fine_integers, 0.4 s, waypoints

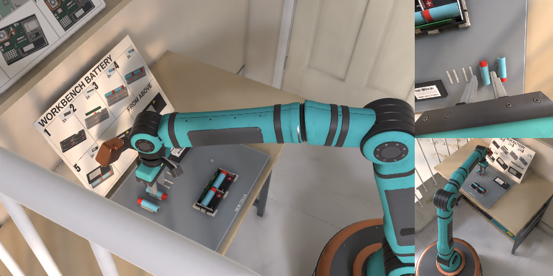R 791 224 881, 0 0 -100, 1 100 0, 30. Camera 351 826 1940, 28 -59 -76, -91 -42 0
79149,22445,88086,-172,-31380,-25,3000

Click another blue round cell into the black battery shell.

79638,22791,84930,-836,-31413,-64,3000
